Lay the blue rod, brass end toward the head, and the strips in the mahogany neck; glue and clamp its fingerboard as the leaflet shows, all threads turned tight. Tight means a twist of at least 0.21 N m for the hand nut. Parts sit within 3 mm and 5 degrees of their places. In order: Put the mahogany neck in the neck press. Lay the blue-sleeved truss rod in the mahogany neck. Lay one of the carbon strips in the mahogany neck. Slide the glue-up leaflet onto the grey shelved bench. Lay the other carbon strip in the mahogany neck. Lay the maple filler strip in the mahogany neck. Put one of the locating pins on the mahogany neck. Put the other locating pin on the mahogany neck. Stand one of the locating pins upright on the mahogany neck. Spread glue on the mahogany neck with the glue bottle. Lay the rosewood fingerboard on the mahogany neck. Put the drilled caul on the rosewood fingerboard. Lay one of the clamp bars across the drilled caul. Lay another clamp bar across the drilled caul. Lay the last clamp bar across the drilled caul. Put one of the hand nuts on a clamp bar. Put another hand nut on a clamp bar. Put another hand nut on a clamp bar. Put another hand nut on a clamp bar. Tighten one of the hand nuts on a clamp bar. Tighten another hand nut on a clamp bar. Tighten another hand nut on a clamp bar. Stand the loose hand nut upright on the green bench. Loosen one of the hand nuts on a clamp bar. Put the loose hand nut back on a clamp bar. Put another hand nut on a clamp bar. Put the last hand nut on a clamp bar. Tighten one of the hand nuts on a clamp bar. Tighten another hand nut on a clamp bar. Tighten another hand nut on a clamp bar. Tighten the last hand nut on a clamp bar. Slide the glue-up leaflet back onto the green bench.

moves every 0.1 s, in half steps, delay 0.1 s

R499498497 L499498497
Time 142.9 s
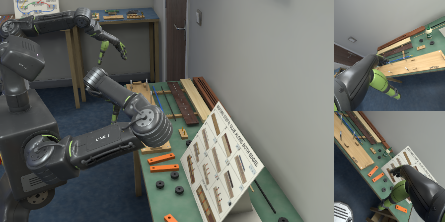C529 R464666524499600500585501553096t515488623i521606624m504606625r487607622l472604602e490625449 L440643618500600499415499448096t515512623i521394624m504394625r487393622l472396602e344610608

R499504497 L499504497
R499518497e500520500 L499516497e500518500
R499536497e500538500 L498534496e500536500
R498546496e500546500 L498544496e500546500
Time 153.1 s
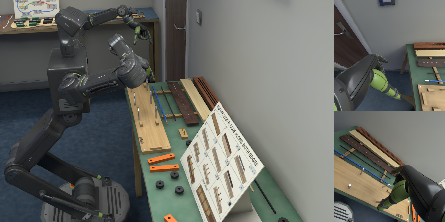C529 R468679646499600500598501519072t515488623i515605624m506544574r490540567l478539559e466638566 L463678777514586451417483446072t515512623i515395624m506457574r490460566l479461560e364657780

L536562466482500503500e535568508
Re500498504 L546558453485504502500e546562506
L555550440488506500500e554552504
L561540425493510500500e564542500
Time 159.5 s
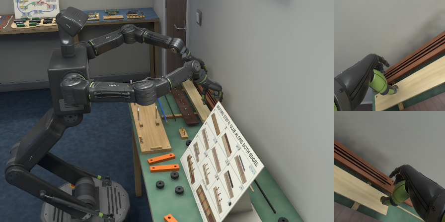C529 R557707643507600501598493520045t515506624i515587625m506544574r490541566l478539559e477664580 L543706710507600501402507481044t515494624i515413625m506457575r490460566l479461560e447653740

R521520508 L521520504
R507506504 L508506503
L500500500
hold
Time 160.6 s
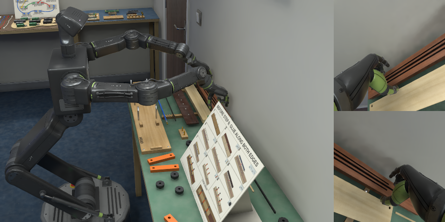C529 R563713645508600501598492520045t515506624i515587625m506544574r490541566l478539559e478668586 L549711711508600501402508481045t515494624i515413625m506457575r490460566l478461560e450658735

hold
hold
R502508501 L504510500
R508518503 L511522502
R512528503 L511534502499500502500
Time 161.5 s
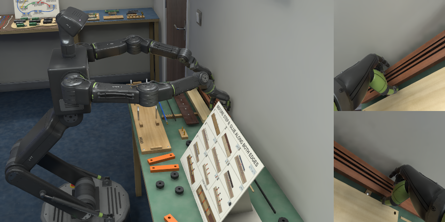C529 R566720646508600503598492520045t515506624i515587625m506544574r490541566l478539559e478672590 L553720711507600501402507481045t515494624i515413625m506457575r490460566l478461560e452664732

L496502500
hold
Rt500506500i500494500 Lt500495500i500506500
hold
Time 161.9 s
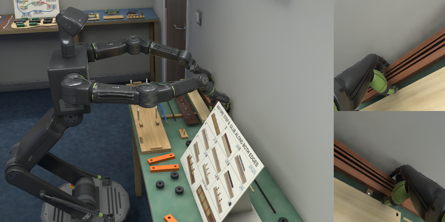C529 R566722646508600503598492520044t515507624i515587625m506544574r490541566l478539559e478673590 L553722711507600501402507481043t515493624i515413625m506457575r490460566l478461560e452665731

Ri500495500 Lt500495500i500505500
Rt500505500i500495500 Lt500495500i500505500m500500499l500500499
Rt500517499i501484499m500500498r500500498l501501498 Lt500483499i501517499m500500497r500499498l501499498
Rt502528496i503473495m500500497r500500497 Lt502472496i503528496r500500497l501500497
Rt502532494i503470494m500500497l501500497 Lt502468494i503530494m500500497l501499497
Rt502533493i503469493m500500497r500500497l500500498 Lt502468494i503531493m500500497r500500497
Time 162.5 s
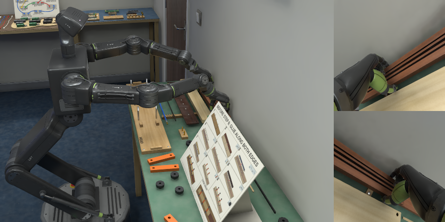C529 R566722646508600503598492520037t515510624i515582625m506544572r490541564l479540558e478673590 L552722711507600501402507481037t515489624i515418626m506456572r490460564l479461558e452665731

Rt502532494m500500497r500500497l500500498 Lm500500497r500500497l500500498
Rt502531494i503470494m500500497r500500497l500500498 Li503530494m500500497l500500498
Rt502529495i503472495m500500497r500500497l501501498 Lt502470494i503528494m500500497r500500497l500500498
R498496499t502526496i503475496m500500497l500501498 L497496501t502473495i503526495m500500497l500499498
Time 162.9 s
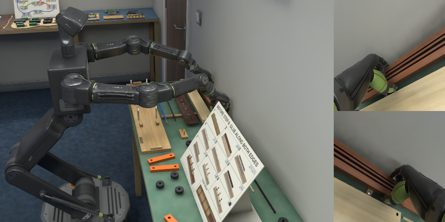C529 R566722646508600503598492520037t515511624i515582625m506544568r490540561l479540555e478673590 L552722711507600501402507481037t515489624i515418625m506456569r491460561l479460555e453665731

R497488498t502524496i502477496m500500497r500501497l500501498 L496488500t502474496i503525496m500500497r499499497l500499498
R496476500t501523497i501478497m500500497l500500498 L496476500t501476496i502524496m500500497l500499498
R491460499l500501498 L491460499i502523496l500499498
R487446499i502478497m500501498r499501499 L487446499t501477496m500499498r500499499
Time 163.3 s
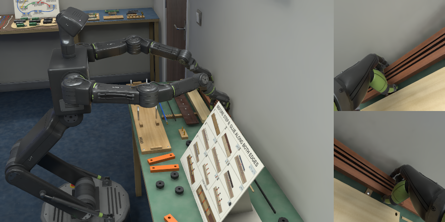C529 R566720646508600502598492520037t515511624i515582625m506544565r490541557l479541552e478672590 L552720711507600501402507481037t516489624i515418626m506456565r490459557l478459552e452664732

R479428496 L479430496t501477497i502522497l500499499
R473416495 L473418495m500499499r500498499
R470406495t502525496i502476496r500501499 L470408495e483446513
R468404494 L465404495t502475496i502524496
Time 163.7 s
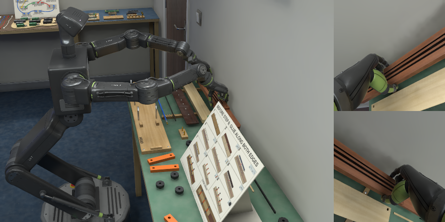C529 R563707645508600503598491520038t515511624i515582625m506545563r490542557l478542551e478665585 L549707711508600501402508481038t515489624i515418626m506455563r490458556l478458551e450656736

R460404492 L459404493
R451412491 L451412491t501474496i502525496
R432434488 L432434488
R415458484 L415458484e459464543
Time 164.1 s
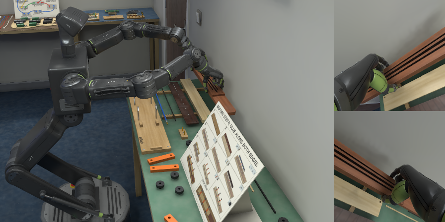C529 R555688643508600503598491520038t515511624i515582625m506545563r490543556l478542551e476655580 L541688709508600501402508481038t516489624i515418626m506455563r490457556l478458551e444645740

R415478484 L415480484e461472539
R428492487 L428492487e468484532
R449498491 L449500491e480492520
R470500495 L470500495e489496510
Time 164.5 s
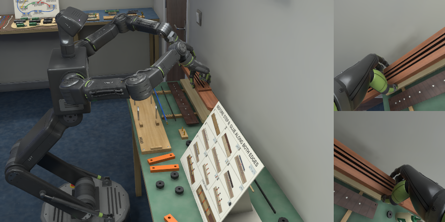C529 R538682640509600502597491520038t515511624i515582625m506545563r490543556l478542551e471652568 L524682706508600501402508481038t515489624i515418626m506455563r490457556l478458551e435638749

R485498498 L487500499
hold
hold
R498496499
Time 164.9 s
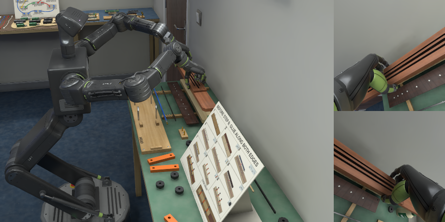C529 R534683639508600502598492520038t515511624i515582625m506545563r490543556l478542551e470652565 L520683705507600501402507481038t515489624i515418626m506455563r490457556l478458551e433638750

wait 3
R498498499
hold
L496496500
hold
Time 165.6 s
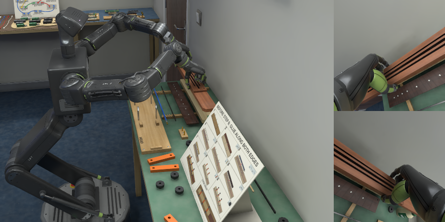C529 R534683639508600502598492520038t515511624i515582625m506545563r490543556l478542551e470652565 L520683705507600501402507481038t515489624i515418626m506455563r490457556l478458551e433638750

hold
L497496501 B496502500
B486508501
B472516502
B463522502
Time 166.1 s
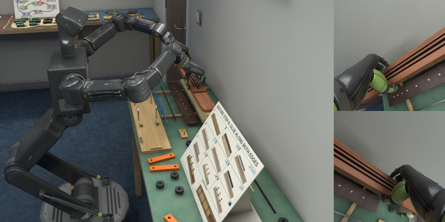C529 R533684639507600503598493521038t515511624i515582625m506545563r490543556l478542551e468652566 L519683705507600501402507481038t516489624i515418626m506455563r490457556l478458551e431637751

B461523502
B468519502
B481512501
hold
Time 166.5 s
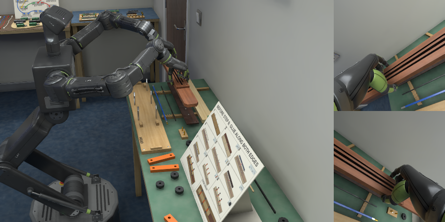C529 R512681648509600502597491521038t515511624i515582625m506545563r490543556l478542551e451652573 L498681714508600501402508480038t516489624i515418626m506455563r490457556l478458551e413637758

hold
R509502494500500500500
hold
hold
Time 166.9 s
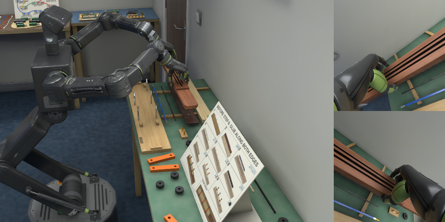C529 R515684647507600502597492521038t515511624i515582625m506545563r490543556l478542551e450653574 L500684713507600501402507480038t516489624i515418626m506455563r490457556l478458551e412638758

hold
hold
hold
R501500498
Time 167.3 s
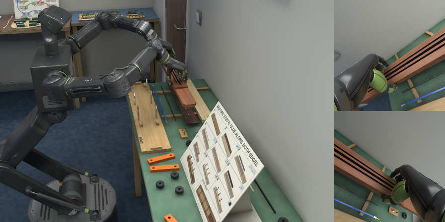C529 R513682648508600502597491521038t515511624i515582625m506545563r490543556l478542551e450652573 L498682714508600501402508480038t516489624i515418626m506455563r490457556l478458551e412637758

hold
R492496497 L492496497
R484498495 L484498495
R471504486 L471506486
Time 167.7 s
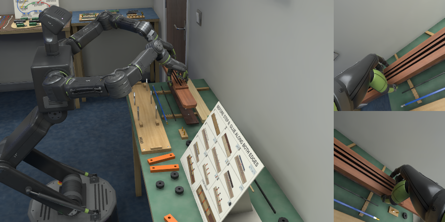C529 R513683647508600502597492521038t515511624i515582625m506545563r490543556l478542551e450653573 L499683713507600501402507480038t516489624i515418626m506455563r490457556l478458551e412637758

R456514477 L456514477
R440522467 L439522469
R426526460 L427526461e490496508
R418528458 L420530459499502502500e490492505
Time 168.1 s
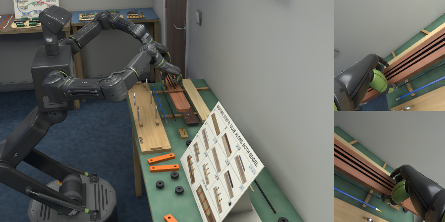C529 R505687643508600502597491521038t515511624i515582625m506545563r490543556l478542551e447654565 L490686709508600501402508480038t516489624i515418626m506455563r490457556l478458551e410637761

R416530457501502503500 L418530458
R416532457 L418530458
R416532457 L418532458
R428544464 L431544463
